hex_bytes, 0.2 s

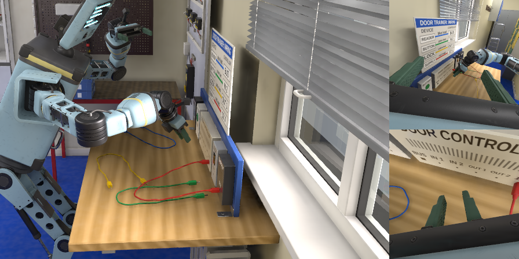R -15 652 1671, 46 82 34, 59 0 -81, 32. L -238 320 2039, 57 7 -82, -82 15 -56, 110. Base. Camera 764, 1 35 94, 100 -4 0

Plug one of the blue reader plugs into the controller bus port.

84665A84E9047FD673B61800800800800800800000800800800
